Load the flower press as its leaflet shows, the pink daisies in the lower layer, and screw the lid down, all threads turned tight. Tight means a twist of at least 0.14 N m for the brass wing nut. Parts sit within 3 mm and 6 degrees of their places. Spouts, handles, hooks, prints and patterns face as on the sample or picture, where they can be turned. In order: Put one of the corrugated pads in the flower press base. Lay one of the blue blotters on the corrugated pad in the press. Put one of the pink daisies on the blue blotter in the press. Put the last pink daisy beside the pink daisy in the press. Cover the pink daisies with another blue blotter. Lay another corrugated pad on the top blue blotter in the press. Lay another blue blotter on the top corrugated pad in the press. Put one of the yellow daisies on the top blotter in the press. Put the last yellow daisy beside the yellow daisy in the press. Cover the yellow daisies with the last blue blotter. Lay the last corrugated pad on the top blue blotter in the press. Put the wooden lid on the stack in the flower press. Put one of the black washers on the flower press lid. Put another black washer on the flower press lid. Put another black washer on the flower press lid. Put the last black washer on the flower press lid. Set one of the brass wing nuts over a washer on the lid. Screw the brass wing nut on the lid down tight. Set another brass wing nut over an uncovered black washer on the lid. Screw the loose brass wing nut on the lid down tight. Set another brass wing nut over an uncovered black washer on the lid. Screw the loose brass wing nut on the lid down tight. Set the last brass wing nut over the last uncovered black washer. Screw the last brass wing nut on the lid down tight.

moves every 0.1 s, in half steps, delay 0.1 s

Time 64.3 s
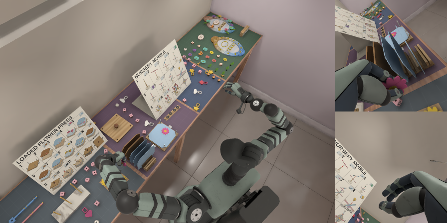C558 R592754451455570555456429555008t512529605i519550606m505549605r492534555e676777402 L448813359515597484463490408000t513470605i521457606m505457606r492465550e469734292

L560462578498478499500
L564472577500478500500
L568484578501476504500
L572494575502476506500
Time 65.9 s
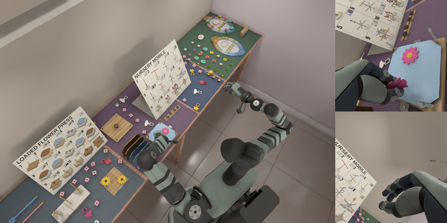C558 R593754451455570555456429555008t512529605i519550606m505549605r492534555e676777402 L498834405501600500531499405000t514469605i521457606m506457606r492465549e485736335

hold
hold
hold
L501498498
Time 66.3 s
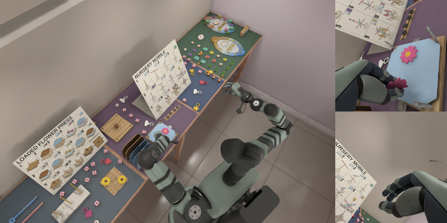C558 R593754451455570555456429555008t512529605i519550606m505549605r492534555e676777402 L498835405500600500531500405000t514469605i521457606m506457606r492465549e486737336

L501502498
L499510498502500499500
L499518496
L499520496
L499516498
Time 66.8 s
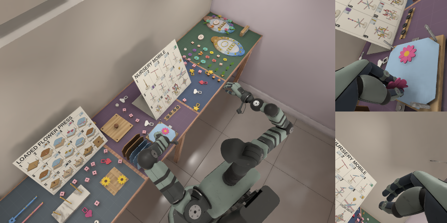C558 R593754451455570555456429555008t512529605i519550606m505549605r492534555e676777402 L498838405500600500531500405000t514469605i521457606m506457606r492465549e485738337

L499510498
L499504498
hold
hold
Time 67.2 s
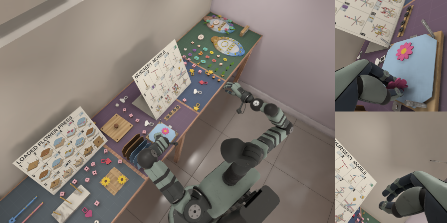C558 R593754451455570555456429555008t512529605i519550606m505549605r492534555e676777402 L498840405500600500531500405000t514469605i521457606m506457606r492465549e485740338

hold
hold
hold
L499500496
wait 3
L498498501t500496499i499502499m500502499
L497500503t501500500i500499500m500501500
